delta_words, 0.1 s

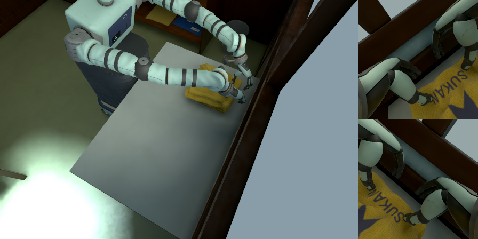R 262 807 490, 9 97 24, 93 0 -36, 50, tips 13 8 104, 18 71 105, 3 71 106. L 300 808 566, -15 96 -22, -84 0 55, 50, tips 13 -8 105, 17 -71 105, 3 -71 105. Base. Camera 912, 1 91 42, 100 -1 0

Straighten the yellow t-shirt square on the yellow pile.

R up 16 tipaway 0 open 1t500500500i500501500m500500500 L right 1 up 17 open 1t499501499i500500500m500500500
